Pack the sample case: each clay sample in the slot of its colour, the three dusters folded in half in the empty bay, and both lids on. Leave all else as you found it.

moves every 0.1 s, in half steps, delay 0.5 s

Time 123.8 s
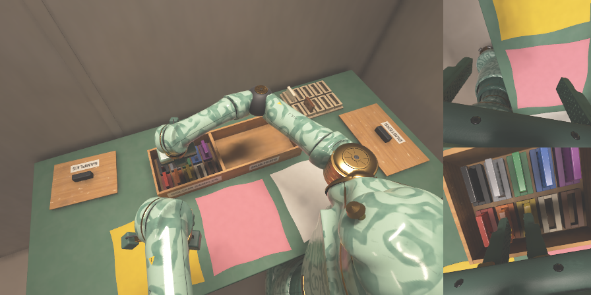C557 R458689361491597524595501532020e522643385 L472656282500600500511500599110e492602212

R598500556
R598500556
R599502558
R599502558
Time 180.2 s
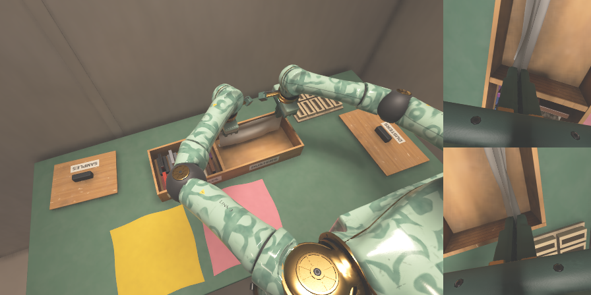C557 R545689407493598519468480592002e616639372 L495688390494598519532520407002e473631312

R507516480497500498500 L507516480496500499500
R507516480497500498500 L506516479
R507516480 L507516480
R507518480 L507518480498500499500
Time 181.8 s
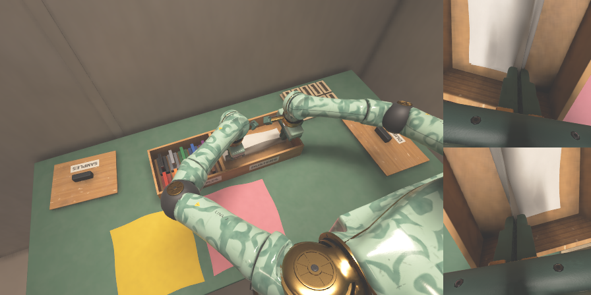C557 R550705392496599513468487594002e623650370 L500704375496599512533513406002e469638305

R503510492 L503510492
L501506496
R501502498 L501502498
hold
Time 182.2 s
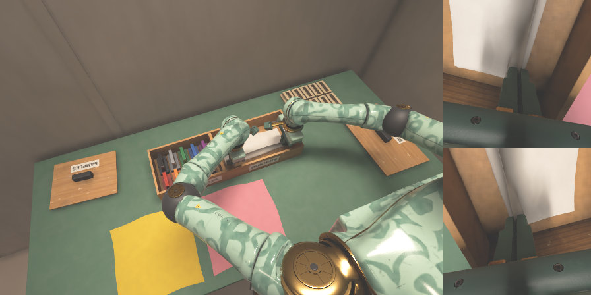C557 R551710390496599511468488594002e624652369 L501709372496599510533511406002e469640304

hold
R501498498500500500523 L501500498500500500523
hold
hold
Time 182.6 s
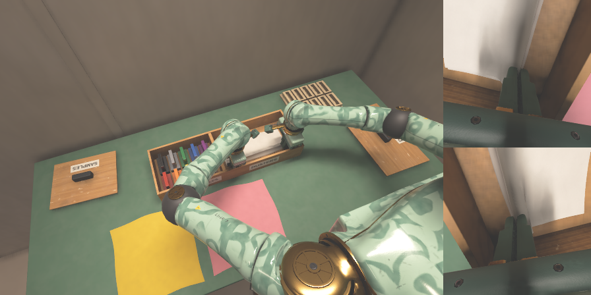C557 R552712388496599510468489594002e624654368 L501711371497599510533511406002e469641303

R500500500
hold
hold
hold
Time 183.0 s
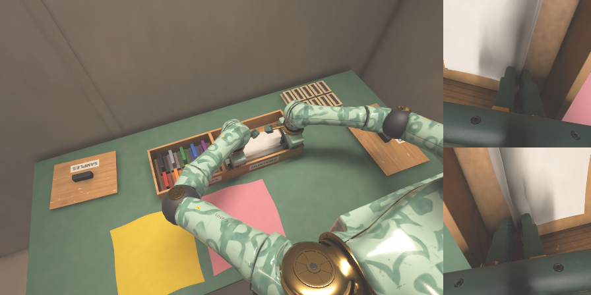C557 R552712388496599510468489594025e624654368 L501711371497599510533511406022e469641303

R501490498 L500490500
R501478498 L501480498
R501464498 L501464498
R501452496 L500452497
R501434496 L501436498
R502424494 L501424496
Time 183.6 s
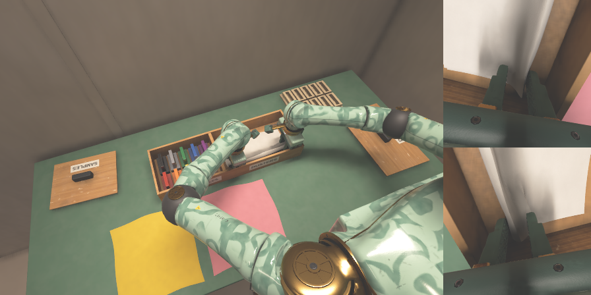C557 R552712388496599510468489594025e624654368 L501711371497599510533511406025e469641303

R498420486 L498420486
R493426470 L493426472498500499500
R485448446498500499500e481472506 L485448449496500499500
R478474426497502498500e472486497 L477472430496502499500
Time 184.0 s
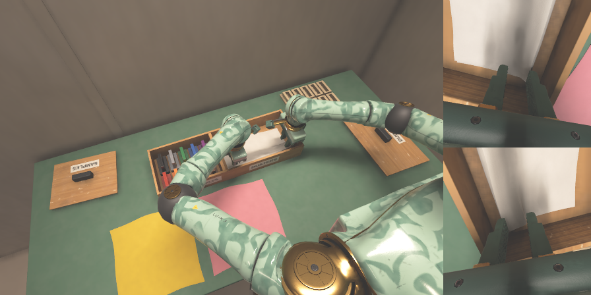C557 R552704388496599510468489594025e625651370 L501703370497599510533511406025e468638303

R473492415495502496500 L473490420494502498500
R473498415497502498527 L470498416494502498527
R473500415496502499500 L472502414494502498500
R473500415 L473502415496502499500
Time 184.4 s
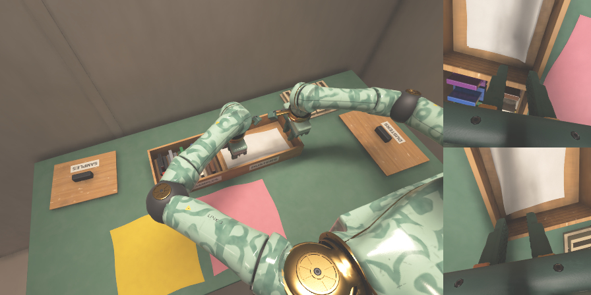C557 R551688383496599510468489594025e625642374 L500687366497599510533511406025e464630300

R475500416496500499500 L473502415496502499500
R473500415494502498500 L470502416494502498500
R473502415e452502477 L470502416494502498500
R473502415496502499500 L473502415494502498500
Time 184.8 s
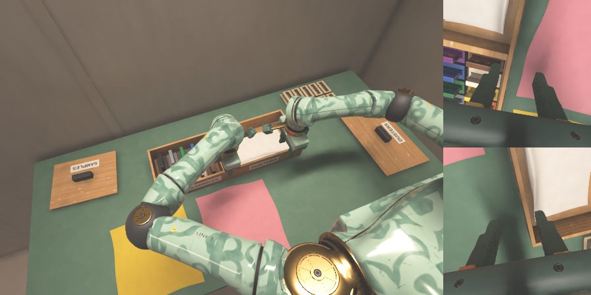C557 R545686366498600508469492595053e619639372 L495685350498600507531508405052e457626287

R474502414496500499500 L473502415
R475502416496500499500 L472504417496502499500
R476514422496502499500 L473516422494502501500
R477526433496502499500 L479530432493502500500
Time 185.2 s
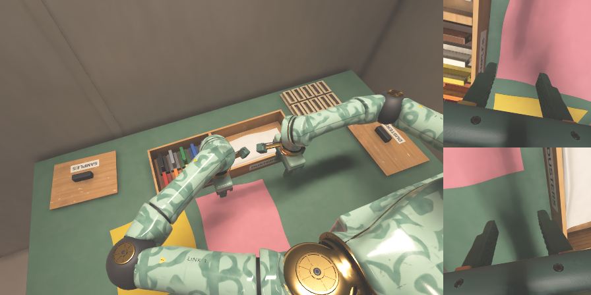C557 R540686348499600505470495595052e610638369 L489685333499600505530505405052e452624270

R486540455e480534470 L488540456
R494544478e496540479 L494544478
R500538493 L498536493
R501526498 L501524498
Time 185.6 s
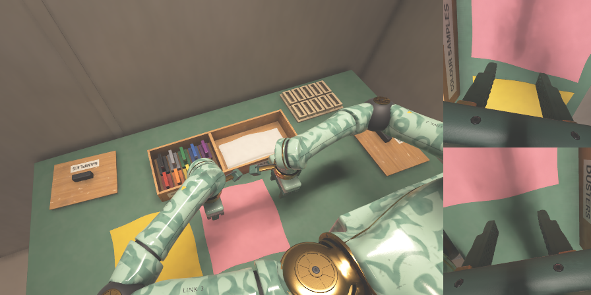C557 R534687330500600502471498596052e600637363 L483686315500600502529502404052e452621252

R500512500 L501512498
hold
hold
hold
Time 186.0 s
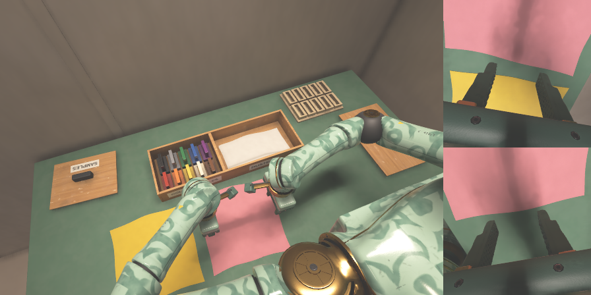C557 R532696322501600501471500596052e595643357 L481695307500600500528500404052e453620243

hold
hold
R502498501
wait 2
R500500500
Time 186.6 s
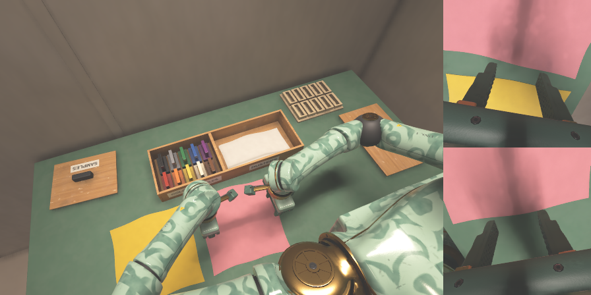C557 R532698322500600500471500596052e595646356 L481697307500600500528500404052e453621244

hold
R500502500 L500502500
R501512498 L502512501
R501524498 L502524501
R503536500 L502534501
R504542498 L503542502
R504544498497502500500 L503546502
R501544498 L500544503
R501542498 L502540501
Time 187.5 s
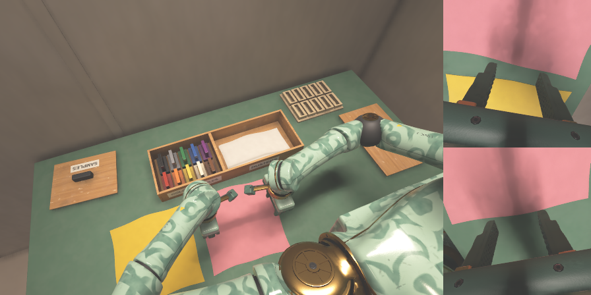C557 R532699322500600500471500596052e595646356 L481698307500600500528500404052e453622244

R501538498 L502536501
R501530498 L500530500
R501522498 L501522498
R500514500 L501514498
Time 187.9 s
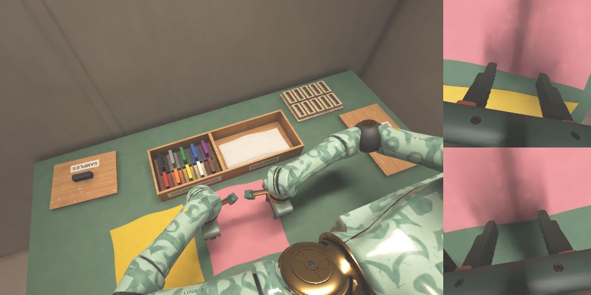C557 R532708322500600500472500596052e597652354 L481707308500600499528499404052e453625247

R500508500 L503508500
R500506500
hold
hold
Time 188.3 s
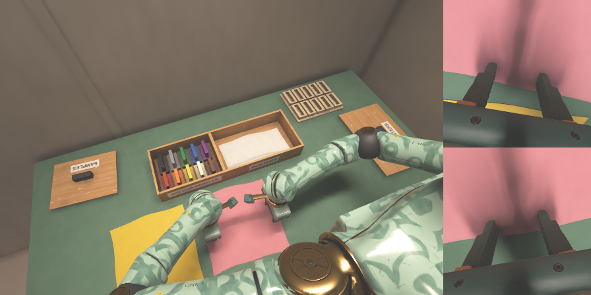C557 R532716322500600499472501596052e598656352 L481715308500600499528499404052e453628250

hold
R500506500502500501490 L501506498500500497490
R500506500502500501490 L501506498500500497490
R500506503502500501490 L501506498498500499490
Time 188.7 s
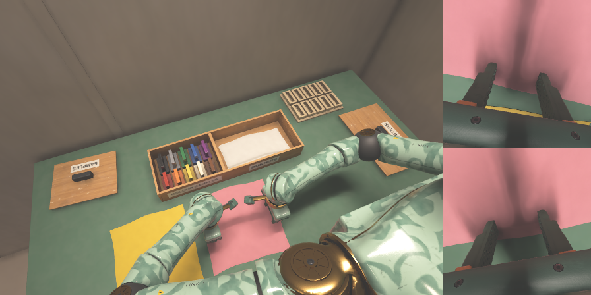C557 R532717322500600499472501596052e598657351 L481717308499600500529500404052e453628250

R500506503501500498490 L501506498498500499490
R500506503501500498490 L501506498498500499490
R500506503502500501490 L501506498498500499490
R500506503502500501490 L501506498498500499490
R500506503500500500490 L501506498498500499490
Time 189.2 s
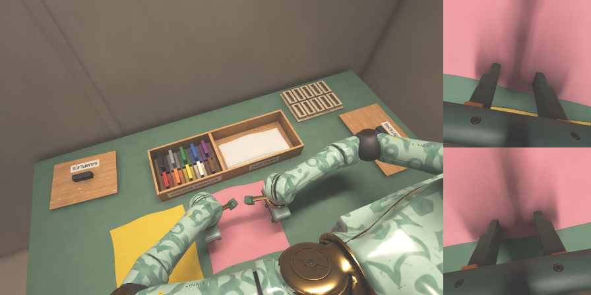C557 R532717321500600499472501596043e598657351 L481717308500600501529501404043e453628250

R500506503501500498491 L501506498498500499490
R500506503503500500492 L500506497498500499492
R500506503502500501495 L500506497498500499494
hold
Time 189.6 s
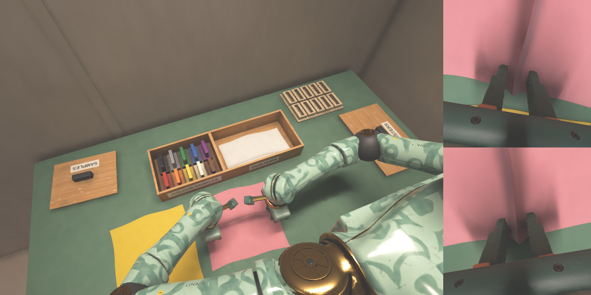C557 R532717321500600499472501596025e598657351 L481717308500600501529501404026e453628250

hold
hold
hold
hold
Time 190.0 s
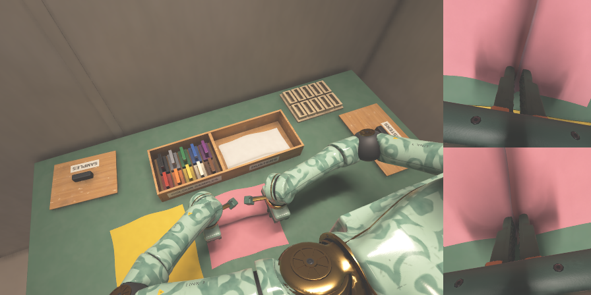C557 R532717321500600500472500596007e598657351 L481717309500600500529500404009e453628250

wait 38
R500498503 L501498496
R500490503e502500501 L501490496
R502478501 L501478498500500500495
R501468498 L502468501
R501460498 L500460500
R500456500 L500456500
R501448498 L500448500
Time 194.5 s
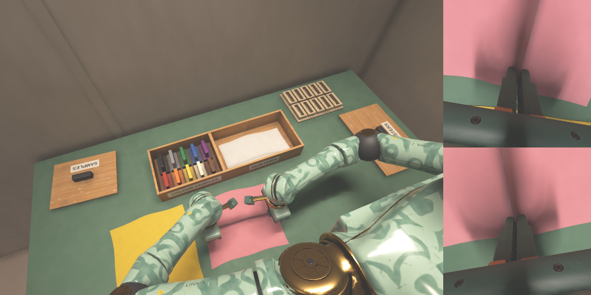C557 R532717322500600500472500596002e598657351 L481716308500600500529500404003e453628250

R501442498 L500442500
R501436498 L500436500
R500432500 L500432500
R500430500e488454513 L502430501
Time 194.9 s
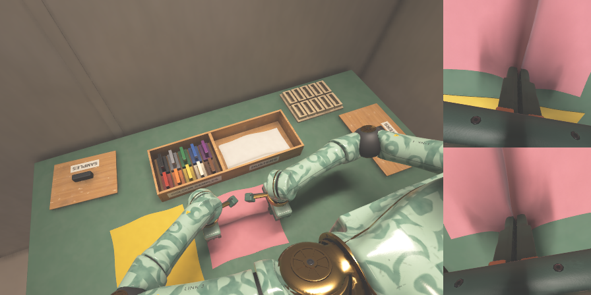C557 R532711322499600500472500596002e598654353 L481710308500600500529500404002e453626248

R500430500e489454512 L502430501
R503432500e490450510 L499430502
R502430501e490444510 L499430502
R502430504e493444510 L502432504
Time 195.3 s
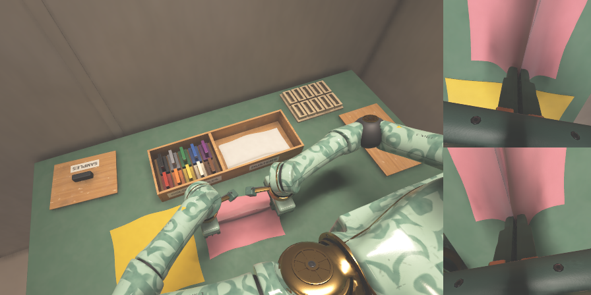C557 R532699322499600500472500596002e596646357 L481698308500600500529500404002e453622245

R503434510501500498500e496446509 L502434511500500500500
R502442527503500500500e505452514 L504440528502500501500
R505452544504500501500e517466518 L508452543504500501500
R509468559504500501500 L510470557504498501500
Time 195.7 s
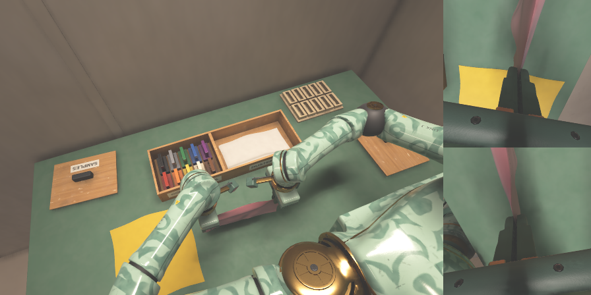C557 R532684322500600500472500596002e594636360 L481683308500600500528500404002e453618242

R510484567504500501500 L511484566504498501500
R509494572504500501500 L511494568e495502571
R511496573504498501500 L510498570506500502500
R511498573506498502500 L510498570508498503500
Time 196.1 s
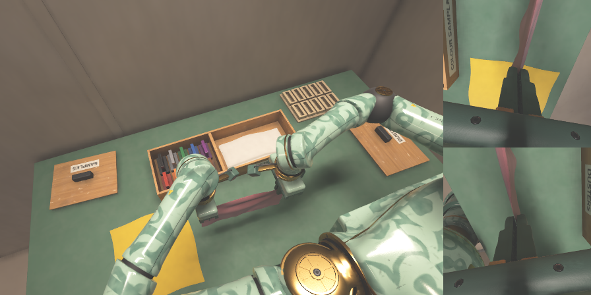C557 R533670324500600501472499596002e594625362 L481669311500600501528501404002e453617244

R510498570506498502500 L510498567
R510498570507500500500e524512511 L511498566506500502500
R509498572 L510500567506500502500
R509498572506500502500 L511498568506498502500
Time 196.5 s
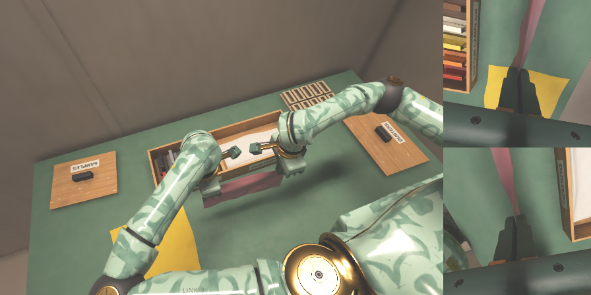C557 R534666338499600504471496596002e599622367 L483665324500600503529503404002e451618257

R509498572506498502500 L511500568506498502500
R510498570506498502500 L511498568508500503500
R510498570506498502500 L510498567508500503500
R510498570506500502500e514514505 L510498567506498502500
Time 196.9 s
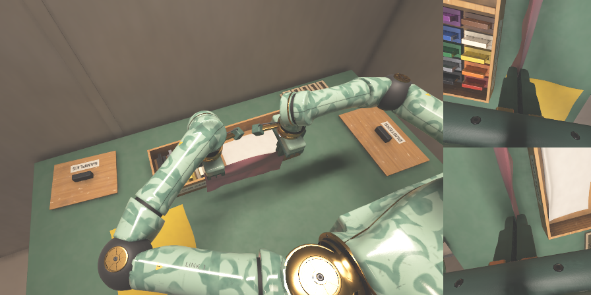C557 R536666353498600507470492595002e605624370 L485665338498600507530507405002e452618271

R509496572506500502500e510514503 L510498567506498502500
R509498572506498502500e509512502 L511500568506500502500
R510496570507498500500e504508501 L511498568506500502500
R510496570 L511498568506498502500
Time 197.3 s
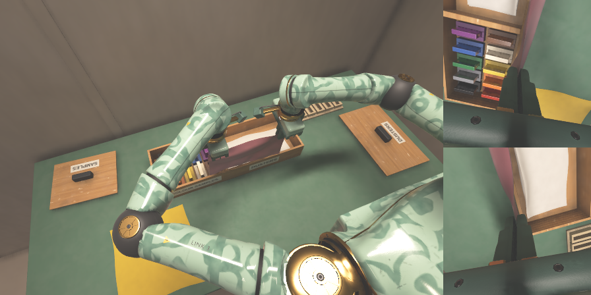C557 R538665369497599510470489595002e610626372 L487665353497599510530511405002e455619284

R509498572506500502500 L509498569508498503500
R509500572508498503500 L510500567
R509504569 L510504567506500502500
R509514564504500501500 L509518562
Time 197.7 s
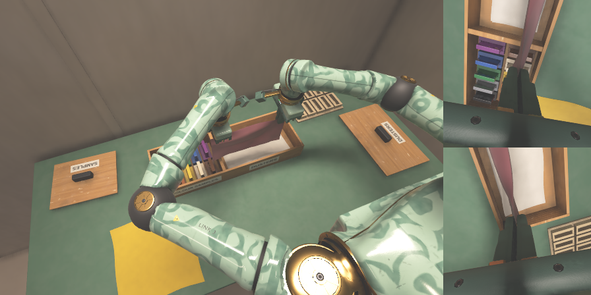C557 R540665384495599514469485594002e612628373 L489664368495599513531514406002e460620296

R507530555 L508532553
R504542538 L504544535
R502548521 L502550521
R498546509 L500550507
